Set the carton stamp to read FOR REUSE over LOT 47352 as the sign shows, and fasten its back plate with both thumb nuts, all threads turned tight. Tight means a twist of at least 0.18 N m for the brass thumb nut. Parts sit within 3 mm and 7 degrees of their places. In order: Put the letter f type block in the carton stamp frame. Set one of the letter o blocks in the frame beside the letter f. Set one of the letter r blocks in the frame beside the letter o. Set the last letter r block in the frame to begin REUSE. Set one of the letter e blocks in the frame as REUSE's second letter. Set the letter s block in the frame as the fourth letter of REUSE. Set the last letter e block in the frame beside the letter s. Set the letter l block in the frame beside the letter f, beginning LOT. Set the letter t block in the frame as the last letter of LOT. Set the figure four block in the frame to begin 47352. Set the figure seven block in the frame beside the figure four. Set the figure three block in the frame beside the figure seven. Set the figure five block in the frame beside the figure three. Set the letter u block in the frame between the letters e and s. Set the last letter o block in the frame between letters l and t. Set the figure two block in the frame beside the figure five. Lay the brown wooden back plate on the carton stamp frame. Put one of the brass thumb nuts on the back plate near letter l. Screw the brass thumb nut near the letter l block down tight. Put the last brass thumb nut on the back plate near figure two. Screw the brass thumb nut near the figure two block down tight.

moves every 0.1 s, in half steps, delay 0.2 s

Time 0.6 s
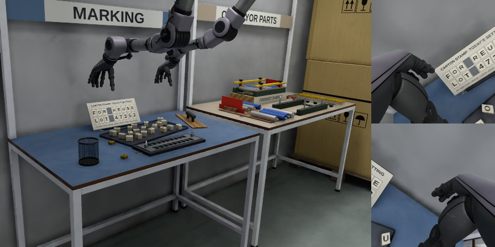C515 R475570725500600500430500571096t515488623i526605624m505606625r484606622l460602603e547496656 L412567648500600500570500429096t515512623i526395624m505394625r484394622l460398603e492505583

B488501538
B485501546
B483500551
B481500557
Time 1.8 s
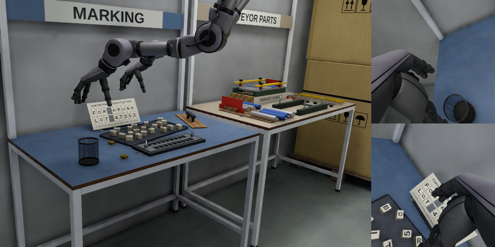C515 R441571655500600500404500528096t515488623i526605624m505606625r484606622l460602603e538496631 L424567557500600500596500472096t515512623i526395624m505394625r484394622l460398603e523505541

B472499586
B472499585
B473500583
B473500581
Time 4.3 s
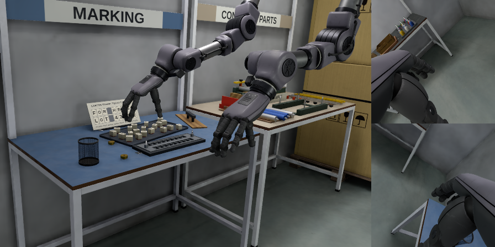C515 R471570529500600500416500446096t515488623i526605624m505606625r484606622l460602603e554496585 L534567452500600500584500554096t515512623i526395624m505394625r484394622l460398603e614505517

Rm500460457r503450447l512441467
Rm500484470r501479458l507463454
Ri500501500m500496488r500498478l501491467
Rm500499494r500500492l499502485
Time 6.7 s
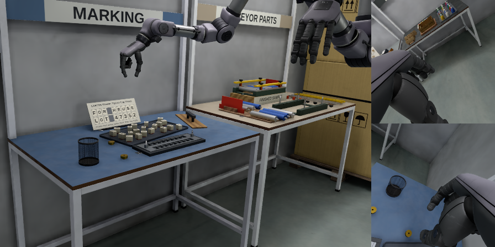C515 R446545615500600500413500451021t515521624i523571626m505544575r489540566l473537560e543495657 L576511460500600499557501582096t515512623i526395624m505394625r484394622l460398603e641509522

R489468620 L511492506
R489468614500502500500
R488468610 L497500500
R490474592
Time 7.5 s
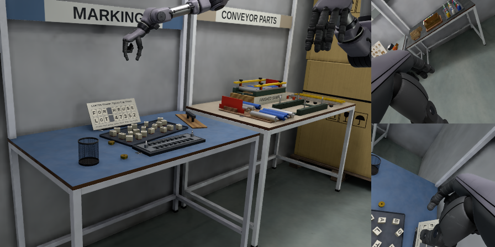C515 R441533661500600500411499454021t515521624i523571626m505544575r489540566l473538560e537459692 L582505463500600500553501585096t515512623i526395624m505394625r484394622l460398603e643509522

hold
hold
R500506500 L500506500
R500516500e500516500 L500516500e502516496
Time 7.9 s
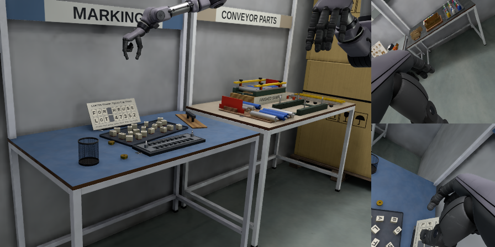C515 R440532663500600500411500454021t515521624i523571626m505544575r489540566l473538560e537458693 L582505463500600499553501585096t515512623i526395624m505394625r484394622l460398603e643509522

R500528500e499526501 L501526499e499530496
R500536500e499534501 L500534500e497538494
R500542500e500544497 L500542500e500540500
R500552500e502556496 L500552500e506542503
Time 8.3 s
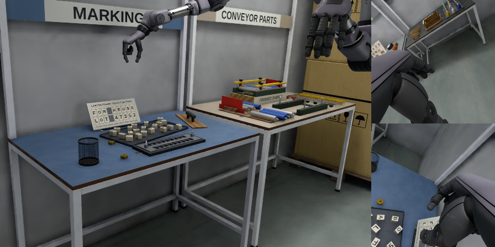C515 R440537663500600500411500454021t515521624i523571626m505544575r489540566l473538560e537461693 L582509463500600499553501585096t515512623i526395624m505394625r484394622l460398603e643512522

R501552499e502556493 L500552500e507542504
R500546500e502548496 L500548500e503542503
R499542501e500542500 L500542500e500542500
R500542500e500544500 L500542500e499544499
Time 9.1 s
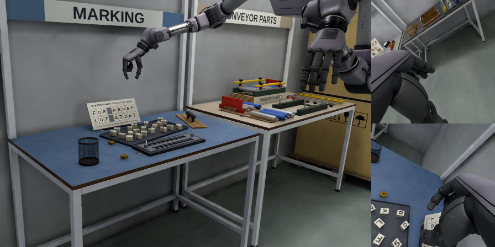C515 R440557662500600500411500454021t515521624i523571626m505544575r489540566l473538560e537481692 L582529463500600499553501585096t515512623i526395624m505394625r484394622l460398603e644530523

R500540500e500540500 L500540500e499542499
R500542500e500542500 L501542501e499542499
R500542500e500544500 L500542500e499544499
R500544500e500544500 L500544500e499544499
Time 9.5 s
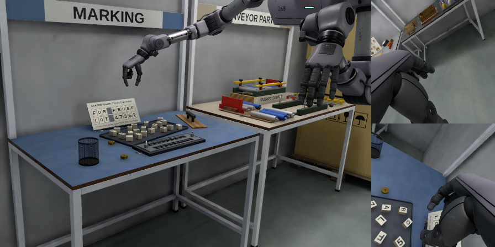C515 R440565663500600500411500454021t515521624i523571626m505544575r489540566l473538560e537490692 L582538463500600499553501585096t515512623i526395624m505394625r484394622l460398603e644539523

R500544500e499546499 L500544500e500542500
R500542500e500544500 L500542500e500542500
R500542500e500542500 L500542500e499542499
R500540500e499540501 L500540500e497542497
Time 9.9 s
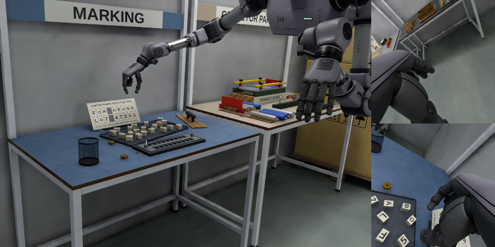C515 R440574663500600500411500454021t515521624i523571626m505544575r489540566l473538560e537499692 L582547463500600499553501585096t515512623i526395624m505394625r484394622l460398603e644548523

R500542500e500542500 L500542500e499542499
R500542500e500542500 L500542500e500540500
R500538500e499538501 L500538500e497542497
R500530500e496526507 L500530500e492542491
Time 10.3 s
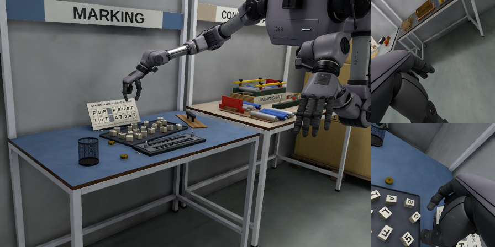C515 R440583663500600500411500454021t515521624i523571626m505544575r489540566l473538560e537508692 L582556463500600499553501585096t515512623i526395624m505394625r484394622l460398603e644557523

R500518500e497514506 L500518500e493530493
R500508500
hold
hold
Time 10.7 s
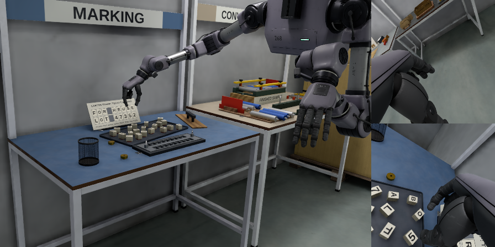C515 R440589663500600500411500454021t515521624i523571626m505544575r489540566l473538560e536514693 L582562463500600499553501585096t515512623i526395624m505394625r484394622l460398603e643566522

hold
hold
R506516495
R513534488
R523560478
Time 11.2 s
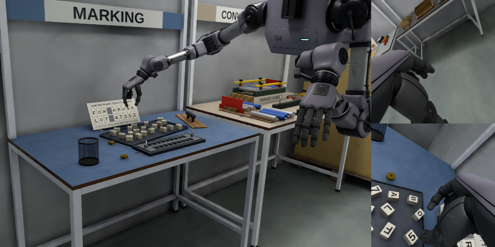C515 R440589663500600500411500454021t515521624i523571626m505544575r489540566l473538560e536514693 L582562463500600499553501585096t515512623i526395624m505394625r484394622l460398603e643566522

R529576473501500499500
R528582471
R521578478
R513560488
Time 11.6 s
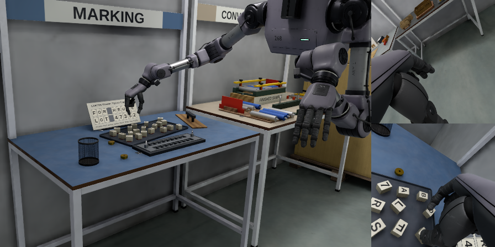C515 R445600659500600500411500454021t515521624i523571626m505544575r489540566l473538560e541526688 L582562463500600499553501585096t515512623i526395624m505394625r484394622l460398603e643566522

R506542495
R501520499
R500506500
hold
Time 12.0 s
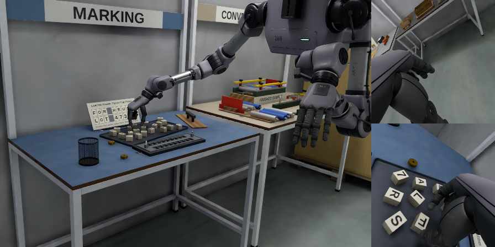C515 R448613655500600500411501454021t515521624i523571626m505544575r489540566l473538560e544537680 L582562463500600499553501585096t515512623i526395624m505394625r484394622l460398603e643566522

hold
R497508500
R494516500
R496520498499502501500
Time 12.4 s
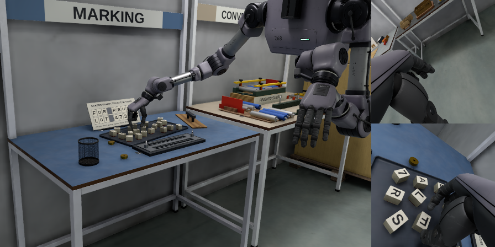C515 R448614656500600500411500454021t515521624i523571626m505544575r489540566l473538560e544538680 L582562463500600499553501585096t515512623i526395624m505394625r484394622l460398603e643566522

R499518499t500502500i500498500
R500514500500500500500t500505500i499494500
R500508500
Rt500504500i499495500
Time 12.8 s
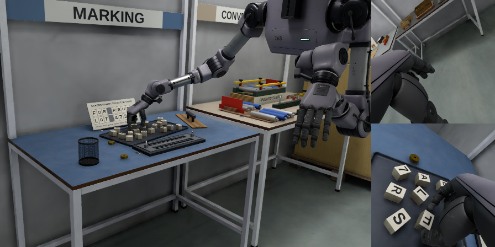C515 R447618655500600500411500455020t515522624i523570626m505544575r489540566l473538560e543540677 L582562463500600499553501585096t515512623i526395624m505394625r484394622l460398603e643566522

R501502501i500497499m500500499
Rt501507498i499492497m500500498r500500498l500500498
R500502500t502513497i499487496m500500497r500500497
Rt502514496i499487496m500500497r500500497l500500497
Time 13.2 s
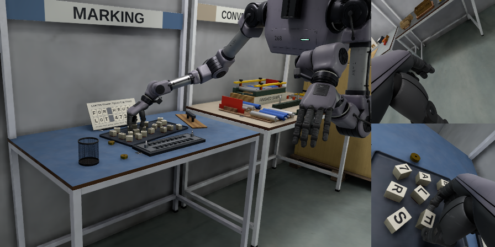C515 R447619655500600500411500454015t515525625i522566626m505544574r489540566l473538560e543541676 L582562463500600499553501585096t515512623i526395624m505394625r484394622l460398603e643566522

Ri499487496m500500497r500500497
R500498500t502514497i499487496m500500497r500500497l500500498
R500476500m500500497r500500497l500500498
R502454496500494500500m500500497r500500497l500500498
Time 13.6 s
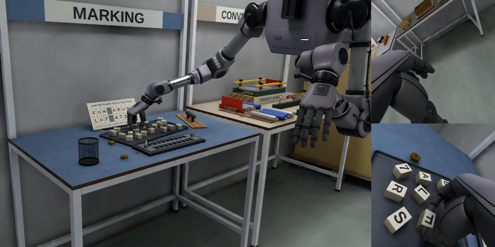C515 R447619655500600500411500454013t514527624i522565625m505544570r489540562l473538556e543541676 L582562463500600499553501585096t515512623i526395624m505394625r484394622l460398603e643566522

R512442469500468500500
R525446436500438500500m500500497r500501497l500501498
R533466418501416499500
R536486412499404499500t504513497m500500497l500501498
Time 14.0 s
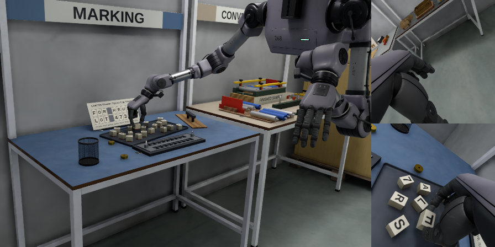C515 R449610651500600500419500441013t513527624i522565625m505544567r489540559l473538554e543536681 L582562463500600500553501585096t515512623i526395624m505394625r484394622l460398603e643566522

R536496412497400497500m500501498r500501499l500501498
R533498415499398499500
R531500416499400499500
R533500415499402499500m500500499r500502499l500501499
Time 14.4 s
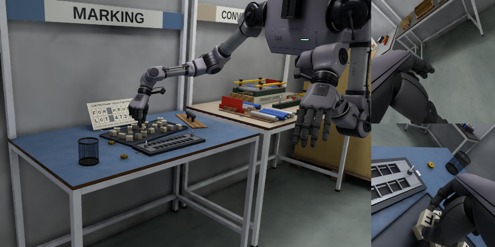C515 R457607633500600501475501403013t514526624i522565625m505545564r488541556l472539552e537536677 L582562463500600499553501585096t515512623i526395624m505394625r484394622l460398603e643566522

R534508408500404497500
R536516409500412497500
R526528432500436497500
R515534464500462497500
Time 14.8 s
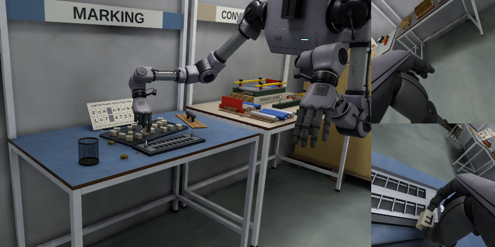C515 R463608616499600500543501410014t514526624i522565625m505545563r488543555l472540551e528544655 L582562463500600499553501585096t515512623i526395624m505394625r484394622l460398603e643566522

R506522486
R502508496500494500500
hold
hold
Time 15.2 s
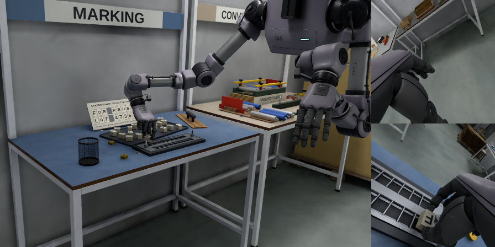C515 R466613609500600500563500423014t514526624i522565625m505545563r488543555l472540550e524546638 L582562463500600499553501585096t515512623i526395624m505394625r484394622l460398603e643566522

hold
R501504499
R503508497
R506510497
R504512499
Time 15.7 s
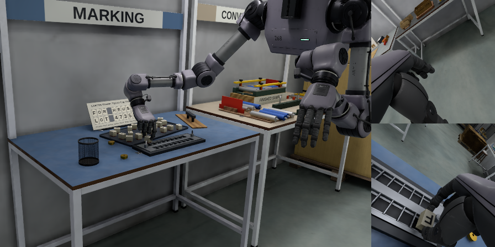C515 R467613609500600500564500423014t514526624i522565625m505545563r488543555l472540550e524547638 L582562463500600499553501585096t515512623i526395624m505394625r484394622l460398603e643566522

R503512500
R500510500
R499510499
R499512499
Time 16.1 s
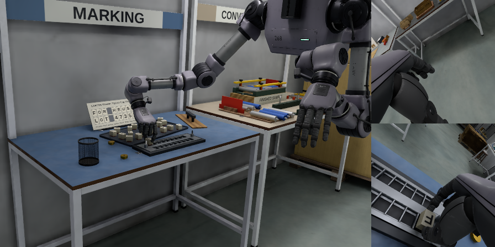C515 R467616608500600500564500423014t514526624i522565625m505545563r488543555l472540550e525547637 L582562463500600499553501585096t515512623i526395624m505394625r484394622l460398603e643566522

R500510500
R500508500
R500506500
R500504500
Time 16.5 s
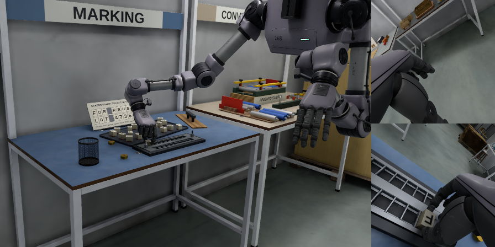C515 R467618608500600500564500423014t515526624i522565625m505545563r488543555l472540550e524547636 L582562463500600499553501585096t515512623i526395624m505394625r484394622l460398603e643566522

R500504500
R500506500
hold
R500500500
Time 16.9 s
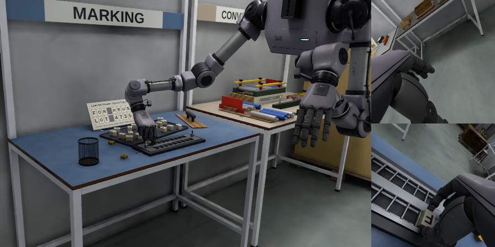C515 R467619608500600500564500423014t515526624i522565625m505545563r488543555l472540550e524547635 L582562463500600499553501585096t515512623i526395624m505394625r484394622l460398603e643566522

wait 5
Rt502511497i499489497
Rt501504499i500496499
Rt500499500i500501500
hold
Rt500499500
R503500500i500501500
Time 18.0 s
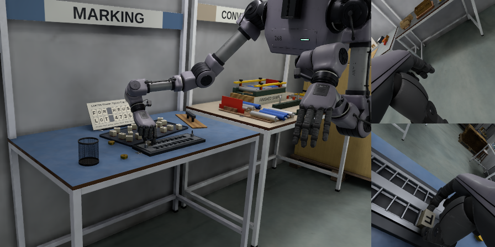C515 R467619608500600500564500423016t514525624i522567625m505545563r488543555l472540550e524546635 L582562463500600499553501585096t515512623i526395624m505394625r484394622l460398603e643566522

Rt500497500i500502500
Rt500497500i500503500
hold
Ri500502500m500499505r500498504l500499504
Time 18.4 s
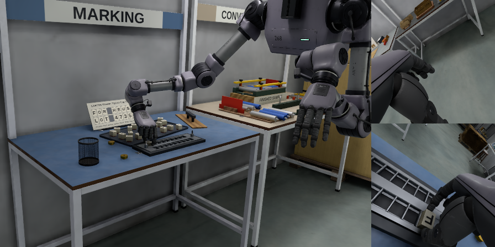C515 R467619608500600500564500423019t514523624i522568625m505545563r488543555l472540550e524547635 L582562463500600499553501585096t515512623i526395624m505394625r484394622l460398603e643566522

R497498500m500498507r500497506l501497505
R497480500500504500500t501500500m500499508r500498507l501498506
R494458505500510500500m500500506r500499506l500499505
R476450533500534500500m500501504r500499504
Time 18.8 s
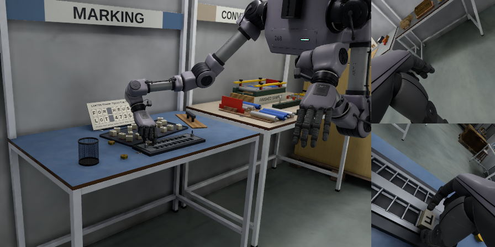C515 R467619608500600500564500423020t514522624i523571625m505543568r488541560l473538555e524547635 L582562463500600499553501585096t515512623i526395624m505394625r484394622l460398603e643566522

R451452562500562500500r500500503l500500502
R434468578500582500500m500500502
R432486577500590500500m500500501r500500501
R437498573499594501500
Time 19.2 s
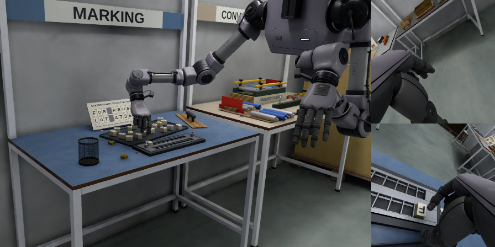C515 R460609617500600501536501407021t515522624i523571625m505544573r489540565l473538559e525545648 L582562463500600500553501585096t515512623i526395624m505394625r484394622l460398603e643566522

R439500573499596501500
R439500573500598503500
R438500571500596503500
R438502571500594503500
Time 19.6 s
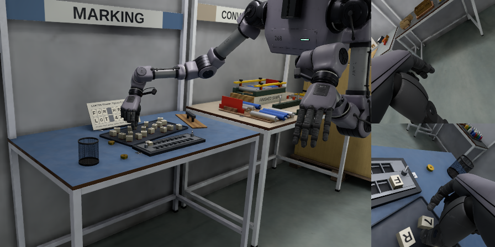C515 R446608632501600501468501405021t515522624i523571625m505544574r489540566l473537559e528540663 L582562463500600500553501585096t515512623i526395624m505394625r484394622l460398603e644566522

R434502578500596503500
R432508580501592501500
R434518575503580503500
R451528553503556503500
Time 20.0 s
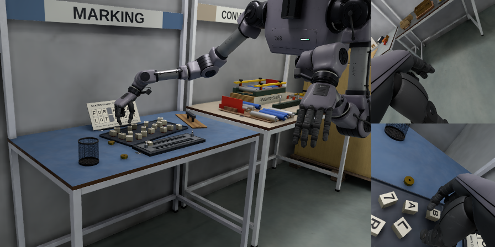C515 R433608648501600499415501448021t515522624i523571625m505544574r489540566l473537559e531539667 L582562463500600499553501585096t515512623i526395624m505394625r484394622l460398603e643566522

R473536530501534501500
R492526512501516501500
R498514504
hold
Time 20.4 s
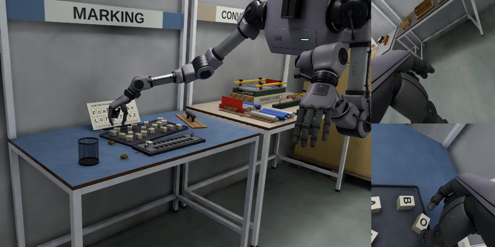C515 R424613658501600499402501481021t515522624i523571625m505544574r489540566l473537559e525540657 L582562463500600499553501585096t515512623i526395624m505394625r484394622l460398603e643566522

hold
R497508497
R496518498503500500500
R497520497
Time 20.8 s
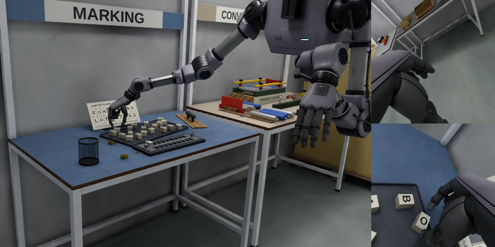C515 R424614658500600500402500482021t515522624i523571625m505544574r489540566l473537559e524540656 L582562463500600499553501585096t515512623i526395624m505394625r484394622l460398603e643566522

R499518499t500501500i500499500
R500512500500500500500t500505500i500496500
R500508500i500496500
Rt500504500i500495500
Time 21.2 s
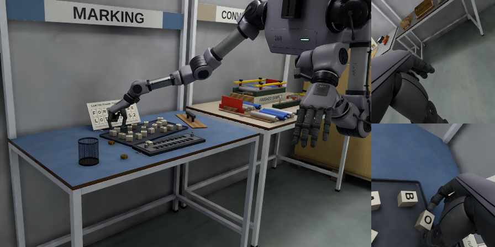C515 R423618658500600501402500482020t515522624i523570625m505544574r489540566l473537559e522540652 L582562463500600499553501585096t515512623i526395624m505394625r484394622l460398603e643566522

R500502500t500499500i500499500
R500502500t500504499i499495499m500500499r500500499
Rt501510498i499490497m500500497r500500497l500500498
Rt501514497i499487496
